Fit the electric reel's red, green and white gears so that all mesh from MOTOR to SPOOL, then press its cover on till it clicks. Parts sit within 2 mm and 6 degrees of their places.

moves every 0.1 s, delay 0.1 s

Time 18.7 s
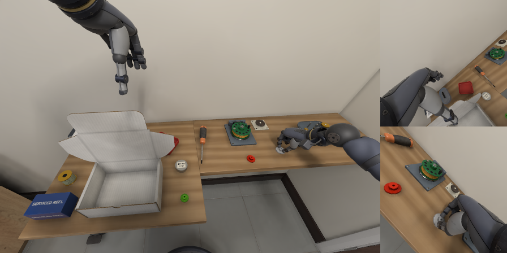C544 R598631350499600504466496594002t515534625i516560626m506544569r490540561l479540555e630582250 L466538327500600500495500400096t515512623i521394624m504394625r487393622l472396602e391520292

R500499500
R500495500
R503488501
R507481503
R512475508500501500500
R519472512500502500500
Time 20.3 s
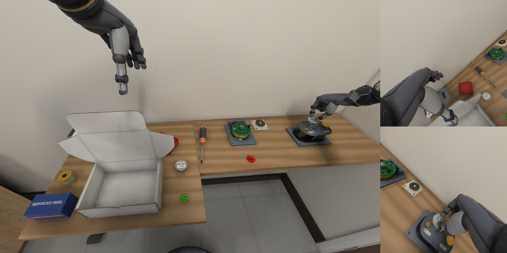C544 R632604371499600503474497597002t515534625i516560626m506544566r490541559l479540554e623575273 L466538327500600500495500400096t515512623i521394624m504394625r487393622l472396602e391520291

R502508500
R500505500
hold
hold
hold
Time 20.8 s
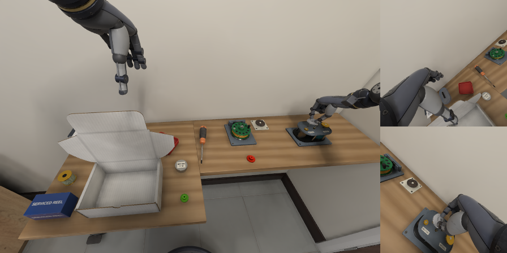C544 R633608372499600503475497597002t515534625i516560626m506544566r490541559l479540554e622576273 L466538327500600500495500400096t515512623i521394624m504394625r487393622l472396602e391520291

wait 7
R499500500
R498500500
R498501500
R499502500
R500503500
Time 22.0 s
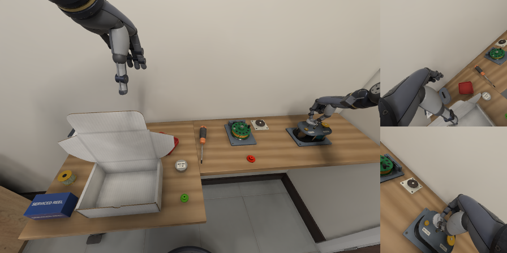C544 R632608372499600503475497597002t515534625i516560626m506544566r490541559l479540554e622577273 L466538327500600500495500400096t515512623i521394624m504394625r487393622l472396602e391520291

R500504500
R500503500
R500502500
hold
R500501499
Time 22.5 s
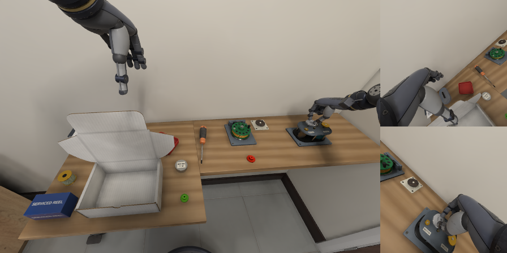C544 R632609372499600503475497597002t515534625i516560626m506544566r490541559l479540554e622577273 L466538327500600500495500400096t515512623i521394624m504394625r487393622l472396602e391520291

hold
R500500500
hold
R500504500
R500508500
